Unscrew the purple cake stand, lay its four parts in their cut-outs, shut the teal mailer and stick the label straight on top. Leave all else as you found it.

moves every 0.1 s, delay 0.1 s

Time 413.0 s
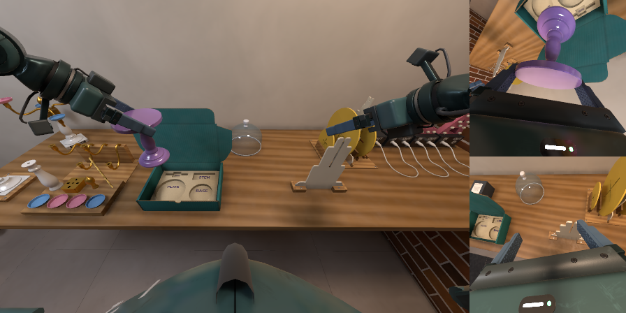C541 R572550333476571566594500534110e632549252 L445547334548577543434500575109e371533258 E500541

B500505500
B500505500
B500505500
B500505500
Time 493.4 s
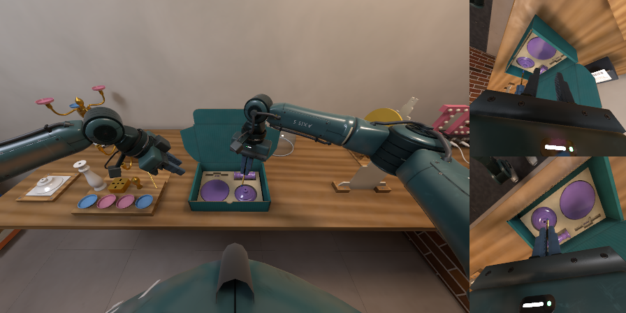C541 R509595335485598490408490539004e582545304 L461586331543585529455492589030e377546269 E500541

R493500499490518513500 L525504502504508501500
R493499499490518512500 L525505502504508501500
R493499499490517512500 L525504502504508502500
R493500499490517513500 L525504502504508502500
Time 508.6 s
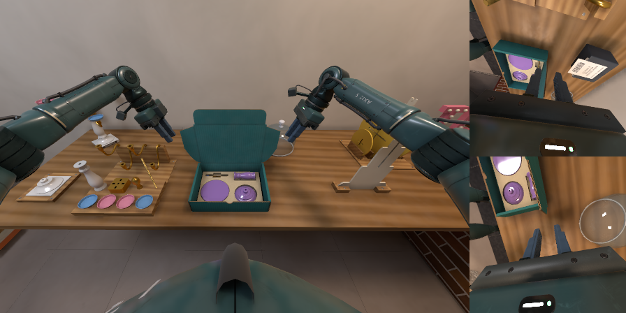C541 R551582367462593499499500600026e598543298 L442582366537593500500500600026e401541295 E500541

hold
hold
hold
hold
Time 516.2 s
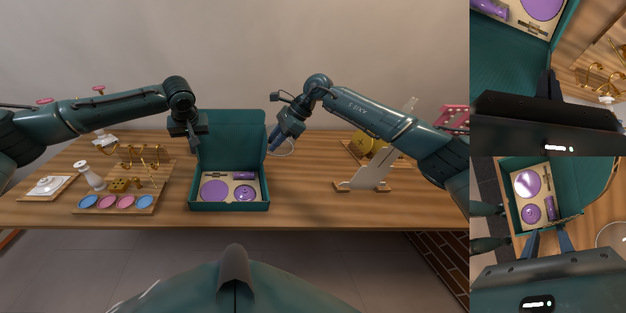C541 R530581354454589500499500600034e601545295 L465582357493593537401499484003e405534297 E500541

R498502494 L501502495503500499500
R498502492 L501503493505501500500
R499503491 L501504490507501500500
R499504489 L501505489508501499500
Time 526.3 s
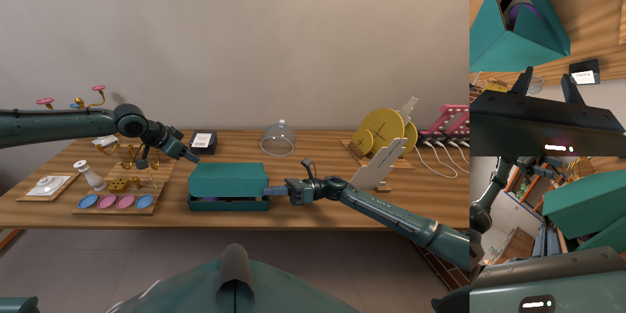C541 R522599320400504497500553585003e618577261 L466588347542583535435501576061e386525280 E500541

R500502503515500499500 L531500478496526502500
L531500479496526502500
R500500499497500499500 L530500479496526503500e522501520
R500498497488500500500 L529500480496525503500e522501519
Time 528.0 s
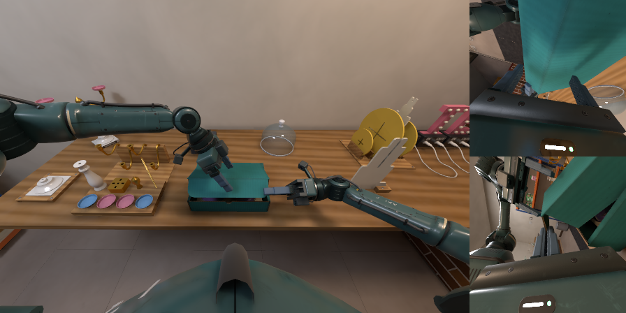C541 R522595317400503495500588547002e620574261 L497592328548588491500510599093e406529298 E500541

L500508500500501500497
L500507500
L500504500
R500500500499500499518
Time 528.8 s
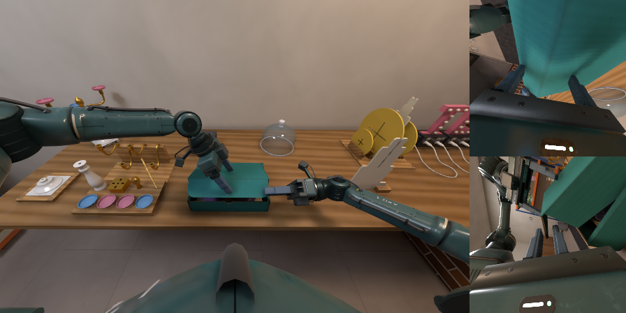C541 R522596317400503495500588547020e620573261 L497595328547588490501510599087e407531298 E500541

R510500500
R520500500
R526499501500500499500
R528497503501500497500
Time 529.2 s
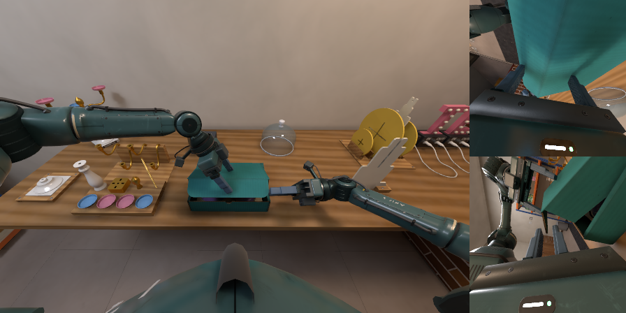C541 R528596317400503495501588547020e622572260 L497595328547588490501510599087e406531298 E500541

R526494509504500492500
R522491516507500487495
R517487524509500480500
R513484530511500475500
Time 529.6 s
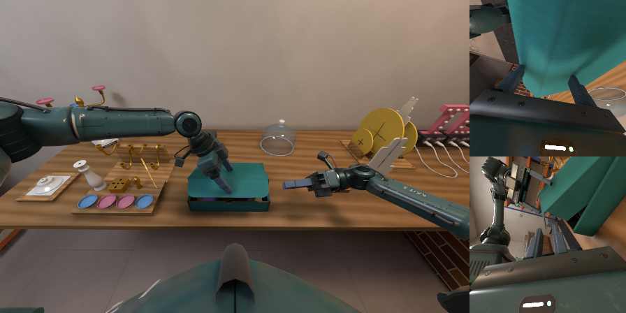C541 R539593322402519496514584553015e625566258 L497595328547588490501510599088e406531298 E500541

R510482534512500473495
R507483536513500472500
R500487539513500472497e487477533
R492492542513500472500
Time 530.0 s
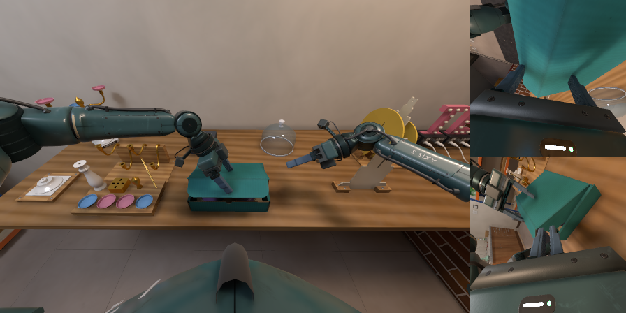C541 R542585337418557503544559567006e624556268 L497595328547588490501510599087e406531298 E500541

R484496545512500473497
R478499547512500473500
R473502546512501474500
R470505543512500477500
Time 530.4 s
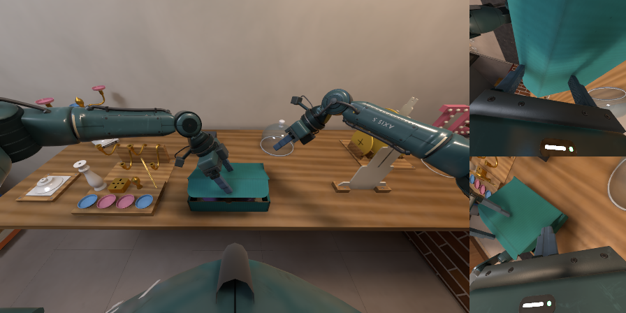C541 R535584357447583516561524575000e612547286 L497595328547588490501510599088e407531298 E500541

R465513534509500482500
R460522525505500488500
R457528516503500494500
R456532510
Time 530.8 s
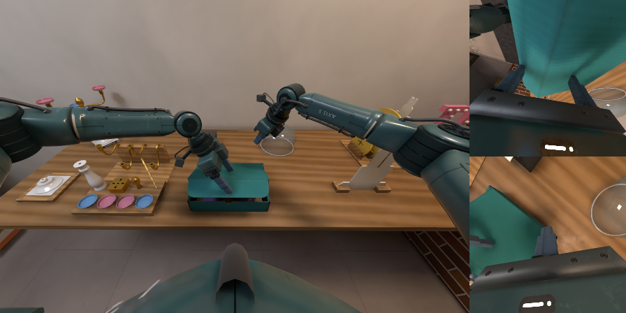C541 R519590371468591526564500577000e591543301 L497595328547587490501510599088e407531298 E500541

R457533506
R459531505
R468525504
R479516503
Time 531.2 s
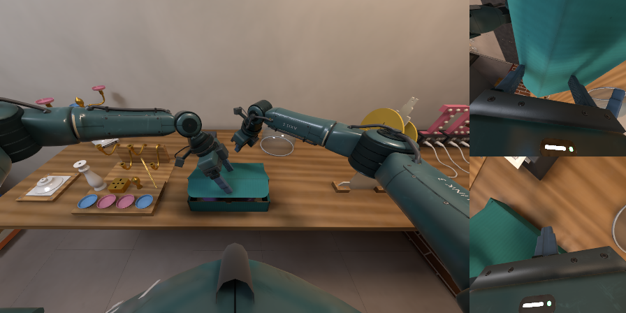C541 R501603374469591527564499577000e573548306 L497595328547587490501510599088e407531298 E500541

R490509501
R497503500
hold
hold
R500507498
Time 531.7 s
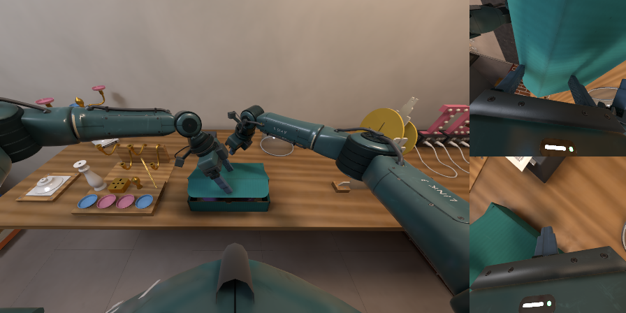C541 R497606375468591527564499577000e568550307 L497595328547588490501510599088e407531298 E500541

R499514497500501501500
R499517496
R499517496
R499514495
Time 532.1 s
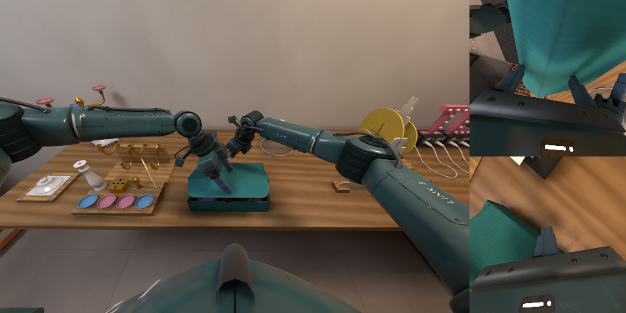C541 R497611373468591527565500576000e568553306 L497595328547588490501510599088e406531298 E500541

R499511494
R499507494
R500504495 L500501500501500500495
R500502497 L500502501503500500500
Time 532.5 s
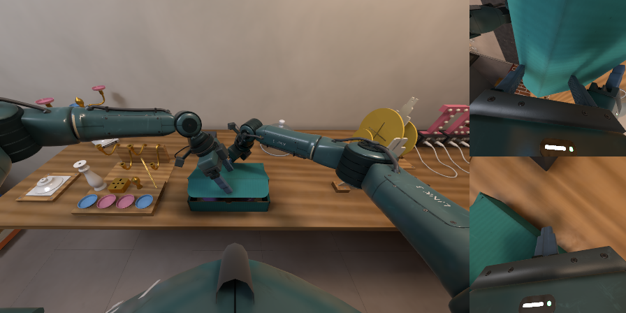C541 R496616371468591527565500576000e569555306 L497595328547588490501510599088e406531298 E500541

L500502501506500500494
L500501501506500500500
L500501502506500500496
L500502503506500500500
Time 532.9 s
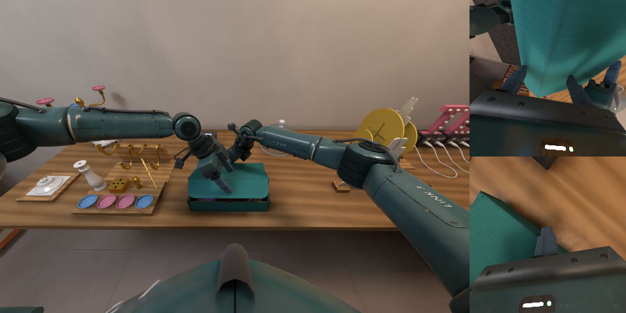C541 R496616371468590528565500576000e570556305 L497596328547588496501504600080e406530297 E500541

L500502503506500500496e500493499
R501502498499500500500 L500502503506500500500
L500501504506500500495
L500502504506500500500
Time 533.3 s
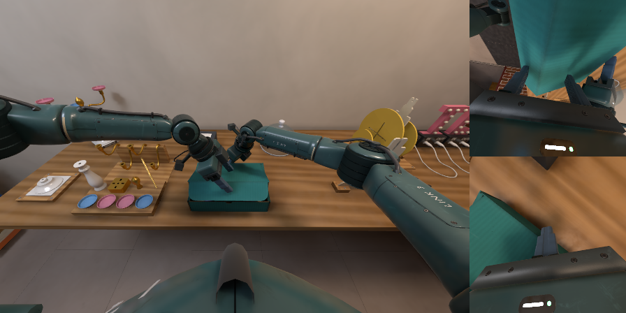C541 R496616370467590528565500576000e570556305 L497596329548588503502495600072e405528297 E500541

L500501505506500500495
L500501506506500500500
L500501507507500500494
L500502507507499500500
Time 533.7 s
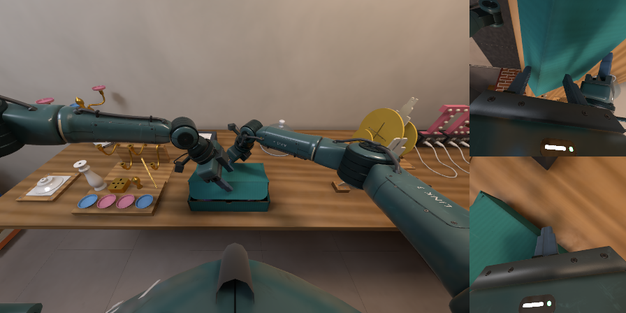C541 R497616371467590528565500576000e570556306 L497597329548587510502488599064e405527296 E500541

L500501507507499500494
L500502506506500500500
R500502498499500500500 L500501507506500500500
hold
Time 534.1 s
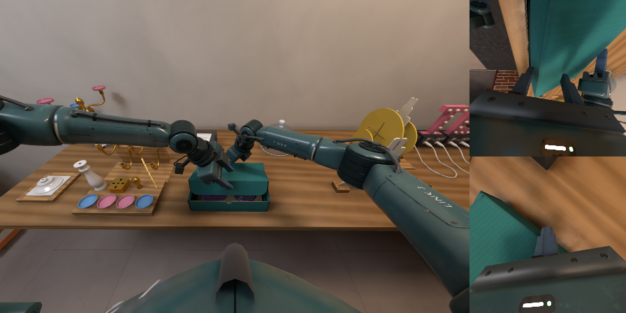C541 R497616371467590528565500576000e570556306 L497597331548586517502480598054e404526296 E500541

hold
L499506504505499500500
L499509502507499500500
L499510500508499500500
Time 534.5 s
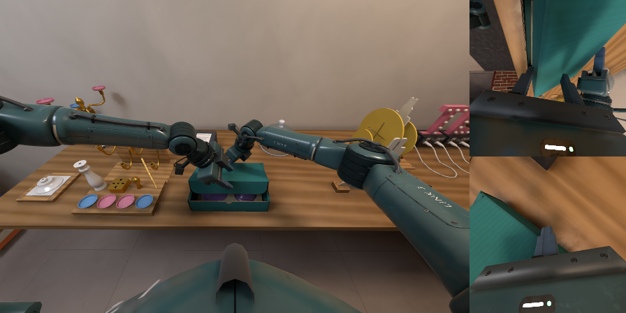C541 R497616371467590528565500576000e570556306 L497598331548585520502476597054e404526296 E500541

L499510500508499500500
L499510500507499500500e501504501
L499511500507500500500
L499511501508500501500
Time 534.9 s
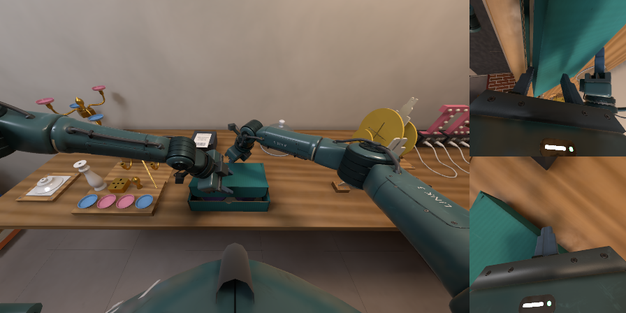C541 R497616371467590528565500576000e570556305 L497601329548583529501466594054e403527296 E500541

L499510501508499501503
L499510502507499500500
L499510501507499500513
L499508501509500500500
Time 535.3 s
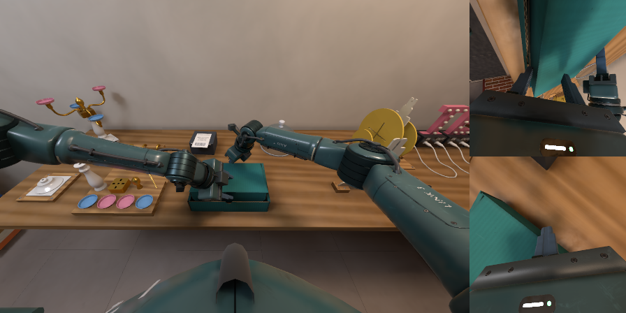C541 R497617371467590528565500576000e570556305 L497606328548580536502458591058e403533296 E500541

L499507500509500500500
L500507499509499500500
L500507498507499500510
L500505497500500500500e502501501
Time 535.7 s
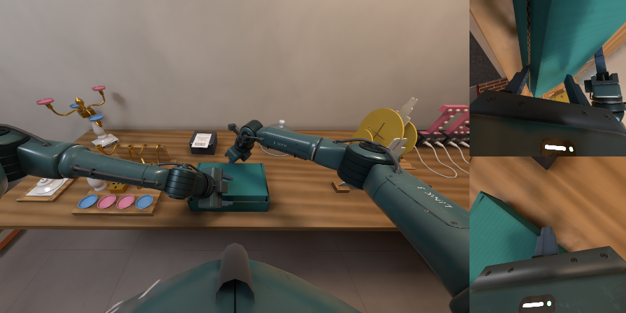C541 R497617370467590528565500576000e570556305 L497609327548575546502447585070e401540295 E500541

L500504495493500500500
L500504495490500500500
L500505495491500500500
L501508497495500500500
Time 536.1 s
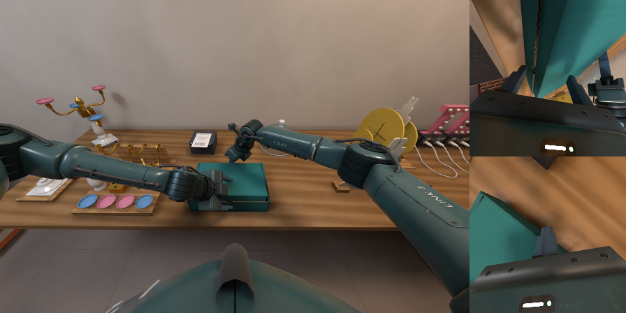C541 R497616370467590528565500576000e570556305 L497611325548577541501452588080e402538296 E500541

L500512497
L500512497499500500500
L500510498
R500502499 L500509499
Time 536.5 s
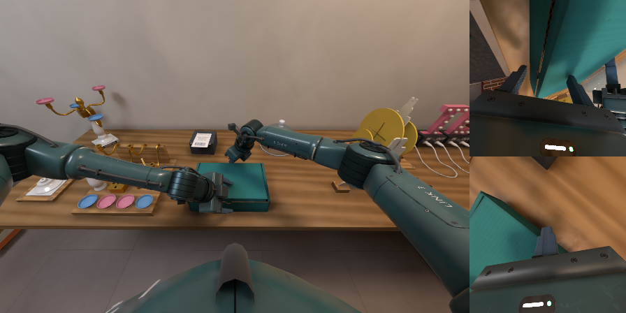C541 R497616370467590528565500576000e570556305 L497614325548579538501456590081e403540296 E500541

L500509499
hold
hold
hold
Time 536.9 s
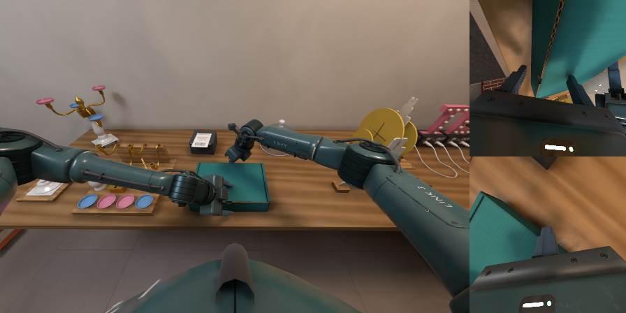C541 R497616370467590528565500576000e570556305 L497617324548579538501456590080e403542296 E500541

R500494502 L500492498
R501485504 L499480497
R504473501500495500500 L497465500501500501500
R509469493501489501500 L493459507503499503460e497467496
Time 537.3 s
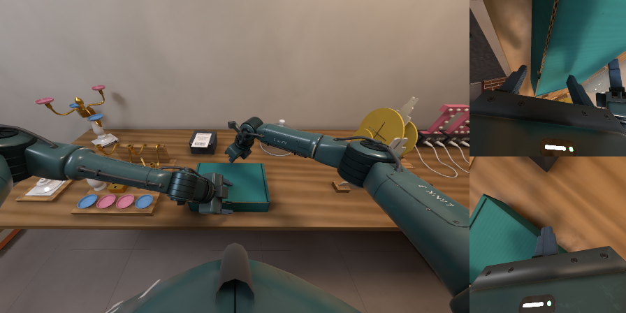C541 R497613371467591527565501576000e570554306 L497613324548579538501456590080e402539295 E500541

R515474481501483502500 L485470525507496505460e498474496
R520483471501478503500 L477487543511494507460e498488497
R520488468501476503500 L473495551513493508460e500497499
R520492469501476503500 L472496553514493508465e500500500
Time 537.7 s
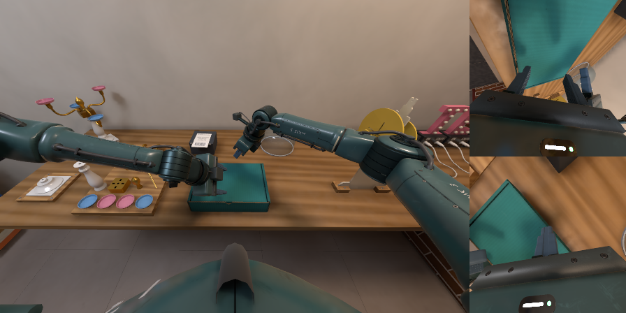C541 R503602364459589520545501589000e582551304 L491600334540578548500447585061e400529294 E500541

R520494472500477503500 L474497553514493508500e504503503
R518497475500479502500 L476500552514493509500e508505506
R514498482500484502500 L478503553514493509500e510511508
R509499488500489501500 L479505554514493508500e514514510
